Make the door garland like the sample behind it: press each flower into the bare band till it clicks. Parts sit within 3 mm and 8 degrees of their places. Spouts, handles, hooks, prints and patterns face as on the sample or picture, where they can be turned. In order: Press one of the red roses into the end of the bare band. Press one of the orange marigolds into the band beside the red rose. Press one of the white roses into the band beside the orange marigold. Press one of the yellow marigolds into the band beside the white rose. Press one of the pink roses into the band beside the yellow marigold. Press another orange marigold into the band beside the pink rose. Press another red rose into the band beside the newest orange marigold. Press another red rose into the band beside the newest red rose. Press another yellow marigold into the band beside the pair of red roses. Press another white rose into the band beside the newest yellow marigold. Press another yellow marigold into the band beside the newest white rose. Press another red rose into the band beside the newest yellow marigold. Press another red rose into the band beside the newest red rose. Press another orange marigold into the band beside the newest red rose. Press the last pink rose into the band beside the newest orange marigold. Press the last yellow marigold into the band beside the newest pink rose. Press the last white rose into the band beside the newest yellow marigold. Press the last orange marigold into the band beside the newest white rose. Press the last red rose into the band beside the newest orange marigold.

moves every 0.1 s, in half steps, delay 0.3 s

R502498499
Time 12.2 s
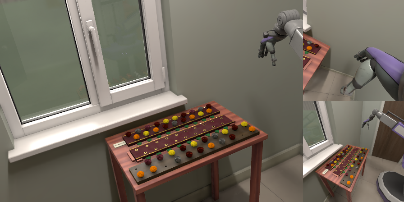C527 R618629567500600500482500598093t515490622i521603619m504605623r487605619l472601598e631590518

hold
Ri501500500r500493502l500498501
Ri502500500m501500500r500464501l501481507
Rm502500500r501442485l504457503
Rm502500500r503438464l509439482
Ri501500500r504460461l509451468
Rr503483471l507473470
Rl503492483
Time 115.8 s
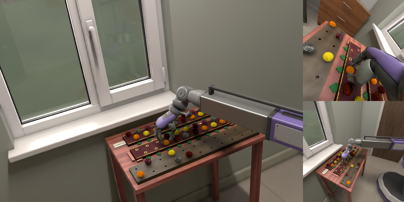C527 R492692520500600500401500484025t514527622i524567623m506567623r493528565l483531556e537642510

R457486433r499501505l499501505
R451494422t501499500r500501503l499501504
R448498419r500501503
R448498419
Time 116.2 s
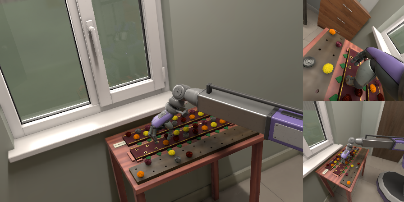C527 R486687510500600500401500484045t514517622i524578623m506578623r492530574l482531566e532638502

R453500428l500500503
R460502440
R473506457r500500501
R486506473
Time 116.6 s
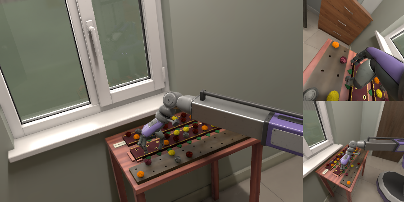C527 R475688494500600500401500484046t515517622i524578623m506578623r492531577l482532568e523638488

R496504489
hold
hold
hold
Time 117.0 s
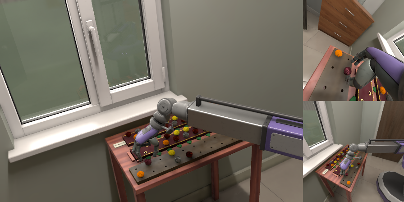C527 R471689488500600500401500484046t515517622i524578623m506578623r492531578l482532570e519640483

R503510501t500503500i500496500m500496500
R503524501t500506500i500493500m500493500
R502528499t500509500i500490500m500490500
R502522499t500510500i500489500m500489500
R502512499t500510500i500493500m500490500
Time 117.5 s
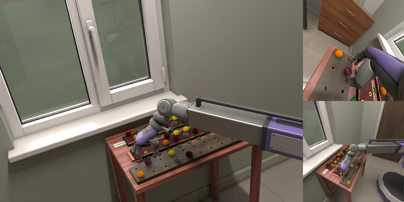C527 R471691488500600500401500484042t515518622i524576623m506576623r492531578l482532570e519642483

R502504499t500509500i500493499m500495500
Rt500500499i500497499m500499499
Rt501507497i499494499m500495498r500500497l501500499
Rt502514494i498491498m499492496r500499496l502499496
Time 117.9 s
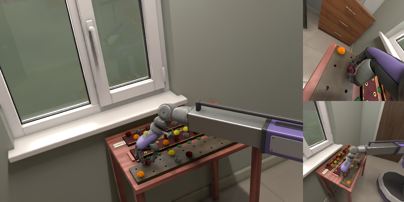C527 R471695488500600500401500484022t515528622i524565623m506565623r492531578l482532570e519645483

R502496499t501511497i499493499m499494498r500499496
R502486499t501512497i499493499m500493498r500499496l502500496
R503474501m500494498r500499496l502500496
R503462507r500499496l501499496
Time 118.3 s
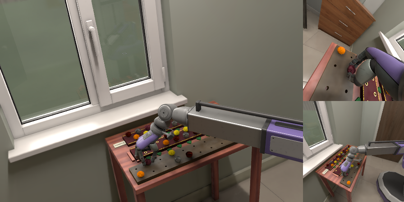C527 R471695488500600500401500484020t515529621i524564623m506564622r492531576l482531568e519645483

R506456517r500499496l501499496
R512462538r500499496l500499496
R519472561r500499496
R525486583r500499496l500500498
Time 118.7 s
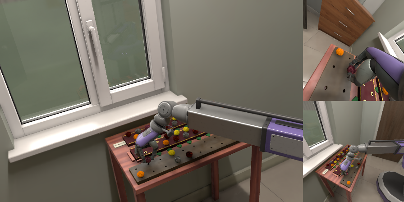C527 R471690489500600500401500484020t515528622i524563623m506563623r492529572l484530563e520640484

R528496592r500499496l500501498
R530498596
R530498596r500500497
R527502588
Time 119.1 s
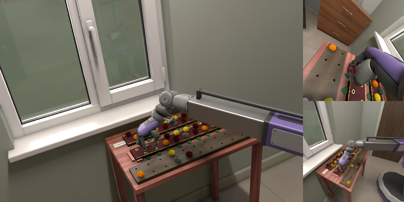C527 R475685503500600500401500484020t515528622i524563623m506563623r492528568l483530559e523637498

R524510574t501514496r500501498l501500500
R517520549t501513496
R511526528r499501498
R504522509
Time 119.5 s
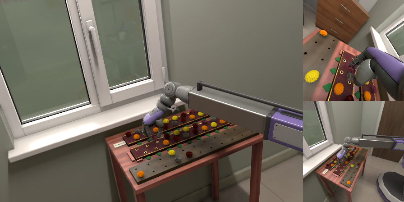C527 R480686521500600500401500484020t515528622i524563623m506563623r492528565l483531557e526638514

R503514503
R502506499
hold
hold
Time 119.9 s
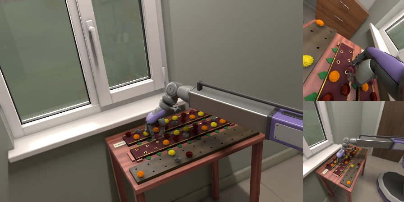C527 R482691527500600500401500484020t515528622i524563623m506563623r492529565l483531557e527642518

hold
R501498497t502518494i498491498m500492497l500500501
R501500497t502520493i498490498m500491497
R502502499t502521493i498489498m500490497
R502504499
R502504499
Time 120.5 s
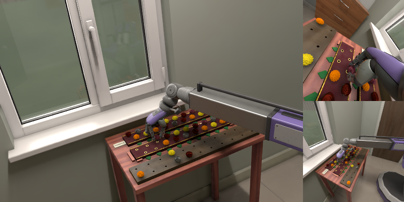C527 R482692527500600500401500484020t515528622i524563623m506563623r492529564l483531557e527642518

R502506499t503521492l501500500
R502506499
R502506499
R501506497
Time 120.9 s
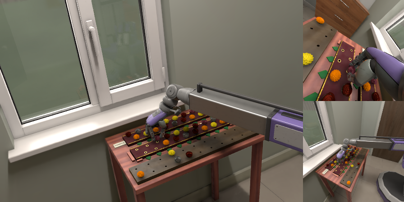C527 R482693527500600500401500484020t515528622i523562623m506563623r492529564l483531557e527644518

R501508497
R502508499
R502510499t503522492i499489497m499490495
R502510499t503525491i498488497m499488495
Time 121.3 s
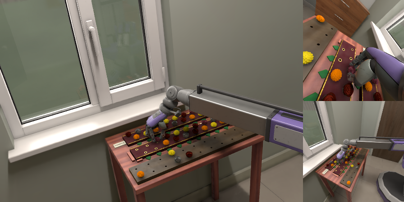C527 R482695527500600500401500484019t515528621i523562623m506563623r492529564l483531556e527645518

Rt504528489i498486496m499487494
Rt504529488i497485496
hold
R502508499t504528489
Rt503522492i499489497m500490496r500500499
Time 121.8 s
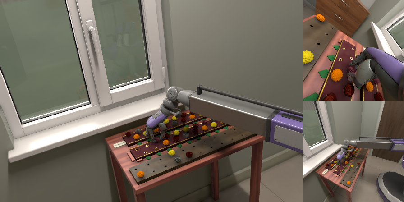C527 R481696527500600500401500484019t515528621i523562623m505562622r492529564l483531556e527646518

R502502499t501508498i500496499m500497499
R502498499t501500500i500501500m500501500r499500500l499500500
R504496499t500499500r499500500l499500500
R504494499i499501500m500501500r500501500l501500500
R502486499t500500499i500501500m500501500r501500500l501500500
R504474499t500498500i500503500m500503500
R506466493t500494500i500511500m500508500r500500503l500500502
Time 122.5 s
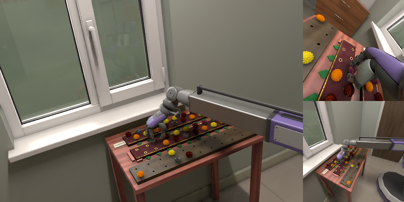C527 R482695527500600500401500484023t515526622i524564623m505564623r491529564l482531556e527645517

R511464483t500491500i500513500m500510500r500499506l500500508
R521472460t500491500i500512499m501510500r499501510l500500507
R532478439t500495500i500505499l500501509
R544486419t500499501r499502505
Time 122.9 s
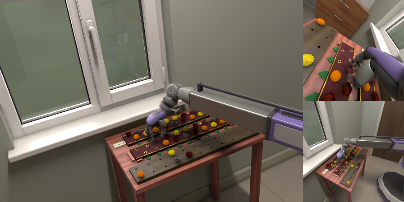C527 R482690526500600500401500484036t515521622i524573624m506572623r492529567l482530559e528641516

R548492411r500502504l500502506
R547498416m500501500l500501502
R541502427l500501502
R528506449l500501502
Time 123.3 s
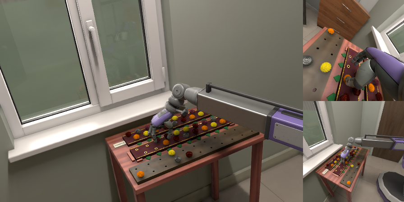C527 R490687511500600500401500484046t514517622i524578623m506578623r491531576l482531567e536638502

R516508470
R508506488
Rl500500501
hold
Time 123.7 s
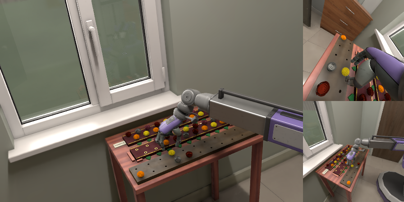C527 R496689500500600500401500484046t514517622i524578623m506578623r492531578l482532570e543640491

hold
R501510502t501504500i500497500m500496500
R501524502t501507500i500493500m500493500
R502528499t500510500i500490500m500490500
R502522499t500511499i500489500m500489500
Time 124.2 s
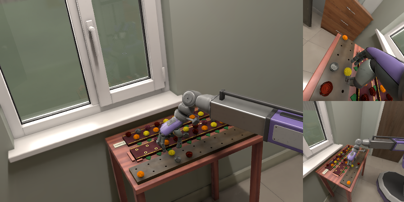C527 R497689500500600500401500484046t514517622i524578623m506578623r492531578l482532570e543641491

R502512499t500511500i500489500m500489500
R502504499t500505498i500498499m500497499
Rt501510497i499497499m500497498r500499496l501499497
Rt502516493i499494498m499494496
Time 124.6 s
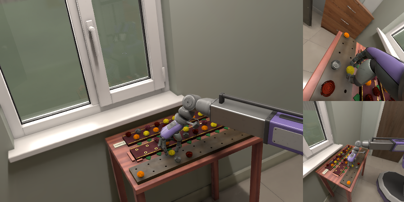C527 R497695500500600500401500484024t515528622i524567623m506567623r492531578l482532570e543645491

Rt502516494i499493498m499492497r500499496l502499496
Rt502517494i499491498m499490497r500499496l502500496
R500486500m500491497r500499496l502500496
R500474500r500499496l501499496
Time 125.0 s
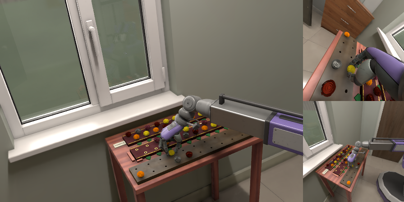C527 R497695500500600500401500484020t515530621i524565623m506565622r492531575l482531567e543645491

R497460503r500499496l501499496
R492454507
R480462520r500499496l500500497
R467474532
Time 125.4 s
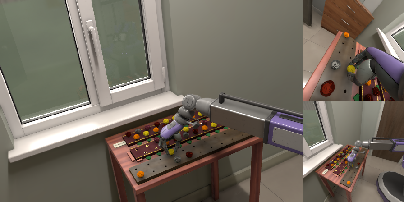C527 R496692500500600500401500484020t515530621i524565623m506565622r492530571l484531562e542641492

R454488543r500499496l500500498
R449496547
R453504546t501516495r500500497l500501499
R459510539
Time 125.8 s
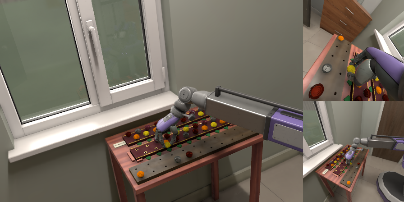C527 R491685505500600500401500484020t515530621i524565623m506565622r492528568l483530559e536637498

R474518527
R484526515r500501498
R496524506
R500516500
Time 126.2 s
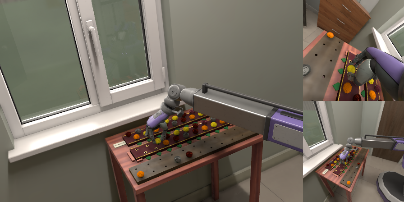C527 R481687513500600500401500484020t515530621i524565623m506565622r492528565l483531557e527639506

hold
hold
R502498499
hold
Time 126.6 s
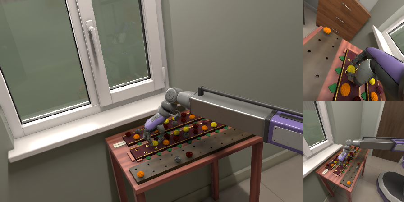C527 R480692515500600500401500484020t515530621i524565623m506565622r492529564l483531557e526642506

hold
R502498499t502524490i498487496m500488495
R502500499t502526490i498486496m500487495
R503502501t503526489i498486496m499486494
R504504499
R504504499r499500498
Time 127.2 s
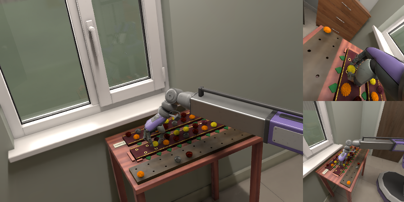C527 R480692515500600500401500484019t515530621i524564623m506565622r492529564l483531557e526642506

R502504499t503526489i498486496
R500506500
R502506499
R502506499
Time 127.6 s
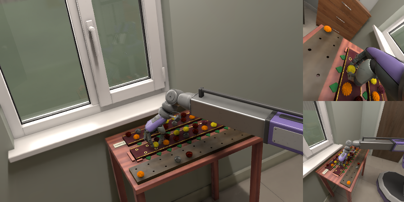C527 R480693515500600500401500484019t515531621i524564623m505565622r492529564l483531557e526644507

R502508499
R502510499
R502510499
R502510499
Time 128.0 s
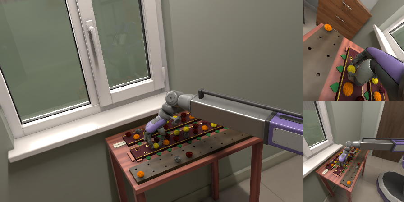C527 R480695515500600500401500484019t514531621i524564623m505565622r492529564l483531557e526645507

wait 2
R500502500t502514496i499493499m500493498r500500499
R500498500t500500501i500501500m500501500r500500501l500500501
R502496499t500499500r499500500l499500500
R502494499m500501500r500500499l501500500
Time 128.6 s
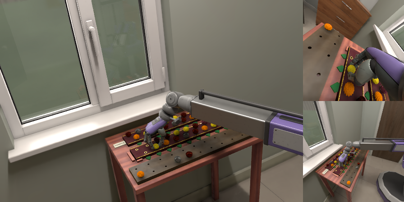C527 R480696515500600500401500484019t514531621i524564623m505564622r492529564l483531557e526646506

R502486499t500500499i500501500m500501500r500500499l501500500
R502476499t500500499i500501500l501500500
R506466493500502500500t500496499i500505500m500504500r500500501l500500501
R512464487500506500500t500492500i500509500m500509500r500501507l500499505
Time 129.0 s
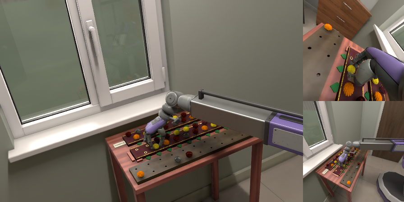C527 R480695515500600500401500484023t515528622i524566623m505566623r492529564l482531556e526645506

R524472472500510500500t500490500i500511500m500511500r500501506l500500509
R535478457500512500500t500492501i499507500m501508500l500501510
R546486442500514500500r499502507l500501507
R554494434500514500500r499501507l500501506
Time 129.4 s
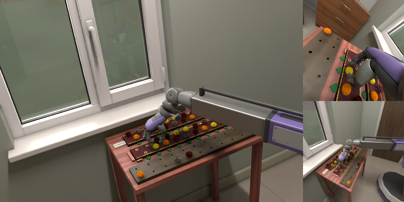C527 R482689513500600500401500487034t514523621i524573623m505572623r492529568l482531559e529640503

R557498429500514500500r500500504
R555498430500514500500r500501502
R549500437500514500500l501501502
R544502447500514500500
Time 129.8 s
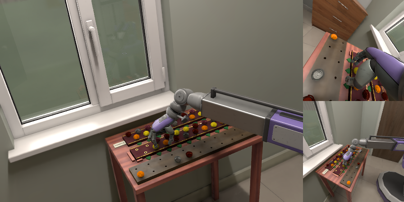C527 R491687502500600500400500497046t514517622i523577623m506578623r491531576l482532568e540639488

R531506463499512498500
R517508478499510498500
R507506491
hold
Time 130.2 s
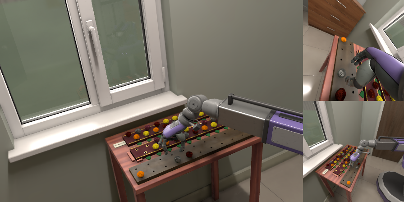C527 R501688490500600500400500507046t514517622i523577623m506578623r491532578l482532570e549639475

hold
R503512501t501502500i500499500m500499500
R502524499t501505500i500495500m500495500
R502528499t500509500i500492500m500492500
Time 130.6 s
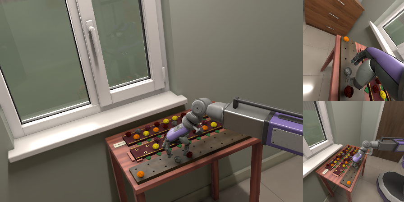C527 R502689488500600500401500510046t514517622i523577623m506578623r491532578l482532570e550640473

R502522499t500511500i500489500m500490500
R502512499t500511500i500489500m500489500
R502504499t500505500i500494500m500495500
Rt501505498i500498499m500498499r500499499l500500499
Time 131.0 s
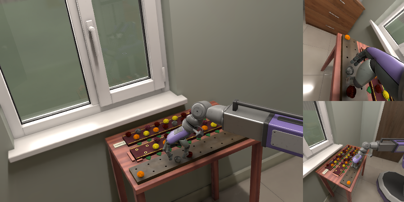C527 R502694488500600500401500510034t515523622i523572623m506572623r491532578l482532570e550644474

Rt501512496i499496499m500496498r500499496l501499497
Rt502517494i499493498m499493497l502499496
R500496500i499492498r500499496l502499496
R500486500t502516495i499490498m499491497r500499496l502500496
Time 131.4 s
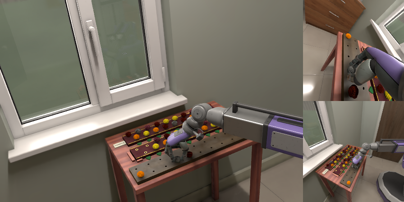C527 R502695488500600500400500510023t515528622i524566623m506567623r491532578l482532570e550645473

R500474500r500499496l501499496
R498462505m500491497r500499496l501499496
R490456512t501517494r500499496l501499496
R476462528
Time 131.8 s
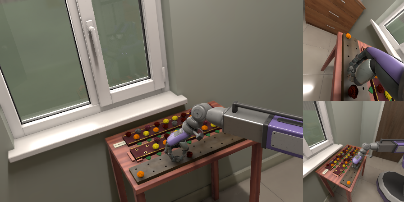C527 R502694488500600500400500510021t515530622i524565623m506566622r492530573l483531564e550643474

R462474542r500499496l500500498
R449488558
R441494565r500499496l500501499
R438498567
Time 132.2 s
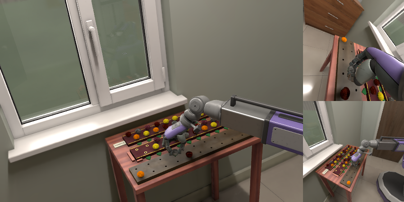C527 R498686492501600500400501510021t515529622i524565623m506566622r492529569l484530560e545637479

R438498567501500502500r500500496l500501499
R438498568
R440498568
R444502562
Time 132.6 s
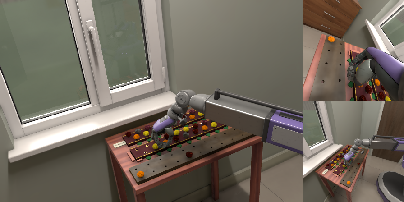C527 R486685505501600500400501510021t515530622i524565623m506566622r492528566l483531558e532637492

R453508552
R470518535
R484526519
R494524507
